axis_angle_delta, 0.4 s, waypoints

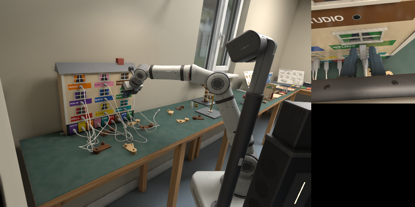R 423 600 947, 54 40 -75, 60 -80 0, 19. Base. Camera -578 539 1246, 94 -12 -32, -9 -99 9

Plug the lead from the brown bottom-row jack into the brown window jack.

position: -0.8 -0.5 0.8; rotation: 0.57 -0.74 0.34 0.1; gripper: 2.4
base: 0.0 0.0 0.0
